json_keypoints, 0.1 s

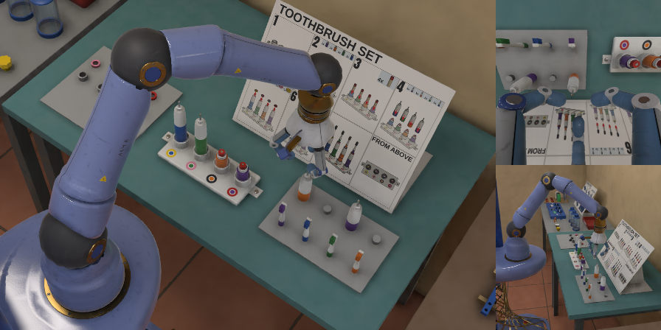R 492 -195 991, -1 1 -100, 50 86 0, 38, tips 0 -27 132, 23 14 132, -23 13 132. Base. Camera -285 -560 2186, 48 31 -82, 58 -81 4
{"arm": {"points": [493.4, -196.2, 1110.9, 477.1, -220.5, 991.0, 506.4, -170.4, 990.9], "thumb": [0.0, -27.2, 132.1], "index": [23.4, 13.8, 132.5], "middle": [-23.1, 13.5, 132.5]}, "base": [0.0, 0.0, 0.000]}

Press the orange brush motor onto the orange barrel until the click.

{"arm": {"points": [494.8, -206.2, 1092.4, 480.2, -230.7, 972.3, 509.3, -180.8, 972.5], "thumb": [0.0, -26.8, 132.1], "index": [22.8, 13.7, 132.4], "middle": [-23.1, 13.5, 132.4]}, "base": [0.0, 0.1, 0.000]}
